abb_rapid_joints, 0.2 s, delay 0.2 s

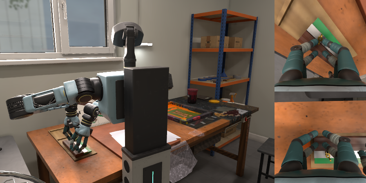R joints 73 -19 -107 93 -118 53 -68, 185 263 54, -7 47 -88, 99 14 0, 9, tips 19 -13 131, 19 13 131, -19 13 131, -19 -13 131. L joints 43 75 -65 136 -113 84 -66, 319 245 63, 0 0 -100, -60 -80 0, 9, tips 19 13 131, 19 -12 131, -19 -13 131, -19 13 131. Torso joints 683. Base. Camera -829 476 574, 84 -50 -21, -51 -86 0
T_ROB_R: MoveAbsJ [72.7,-19.3,-107.1,92.9,-117.7,53.5,-67.6], vmax, fine, tool0;
T_ROB_R: g_MoveTo 9.5;
T_ROB_R: Set_thumb [18.9,-12.7,131.0];
T_ROB_R: Set_index [18.6,13.0,131.0];
T_ROB_R: Set_middle [-18.6,12.9,131.1];
T_ROB_R: Set_ring [-18.6,-12.9,131.1];
T_ROB_L: MoveAbsJ [42.8,74.5,-65.4,136.2,-113.5,83.7,-66.3], vmax, fine, tool0;
T_ROB_L: g_MoveTo 8.9;
T_ROB_L: Set_thumb [18.6,12.7,130.9];
T_ROB_L: Set_index [18.6,-12.3,131.0];
T_ROB_L: Set_middle [-18.6,-13.3,130.9];
T_ROB_L: Set_ring [-18.6,13.3,130.8];
Set_torso [683.1];
Set_base [0.0,0.0,0.0];

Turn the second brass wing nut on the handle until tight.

T_ROB_R: MoveAbsJ [72.1,-19.3,-107.9,92.3,-118.0,52.8,-67.8], vmax, fine, tool0;
T_ROB_R: g_MoveTo 9.3;
T_ROB_R: Set_thumb [19.1,-12.7,131.0];
T_ROB_R: Set_index [18.6,12.4,131.0];
T_ROB_R: Set_middle [-18.6,17.3,133.1];
T_ROB_R: Set_ring [-18.6,-17.3,133.0];
T_ROB_L: MoveAbsJ [39.2,69.4,-61.1,136.6,-115.4,88.3,1.9], vmax, fine, tool0;
T_ROB_L: g_MoveTo 9.2;
T_ROB_L: Set_thumb [18.4,12.4,131.0];
T_ROB_L: Set_index [18.6,-12.7,131.0];
T_ROB_L: Set_middle [-18.6,-12.7,130.8];
T_ROB_L: Set_ring [-18.6,13.1,130.7];
